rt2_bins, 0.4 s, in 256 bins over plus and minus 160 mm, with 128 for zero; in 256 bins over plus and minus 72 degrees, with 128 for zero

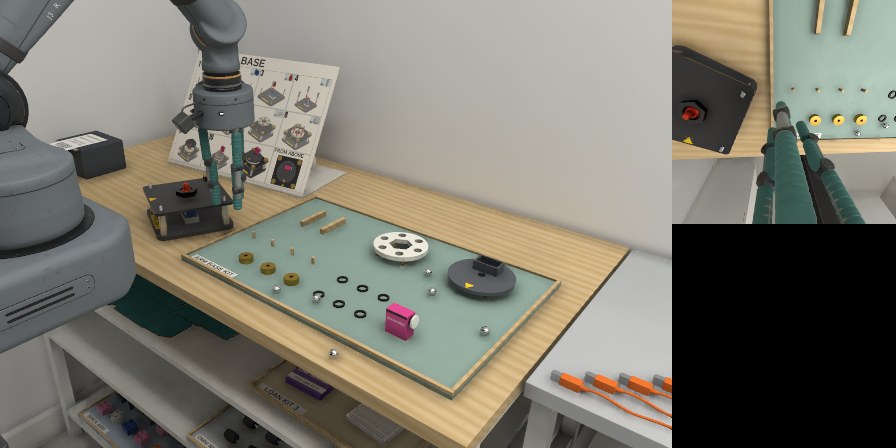R 467 131 897, 1 1 -100, 70 -72 0, 37. Camera -171 -648 1319, 69 58 -43, 64 -77 1

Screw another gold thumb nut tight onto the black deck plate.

0 103 77 105 128 128 152 181
